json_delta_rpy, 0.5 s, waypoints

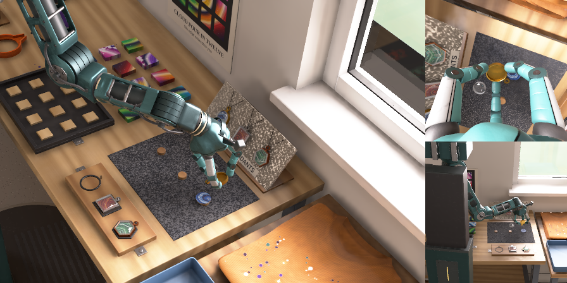R 424 -380 63, 20 -24 -95, -98 3 -22, 37, tips 0 -26 152, 24 14 152, -24 14 152. Base. Camera -185 -1383 1300, 36 62 -69, 90 -44 7

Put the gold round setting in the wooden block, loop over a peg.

{"arm": {"position": {"x": -71.9, "y": 35.0, "z": 10.0}, "rotation": {"roll": -13.6, "pitch": 21.1, "yaw": 51.8}, "grip": 0.16, "thumb": {"thumb_x": 0.0, "thumb_y": 7.6, "thumb_z": -2.5}, "index": {"index_x": -7.4, "index_y": -3.6, "index_z": -2.7}, "middle": {"middle_x": 9.1, "middle_y": -5.5, "middle_z": -3.4}}, "base": {"forward": 0.4, "left": 0.0, "turn_left": 0.0}}
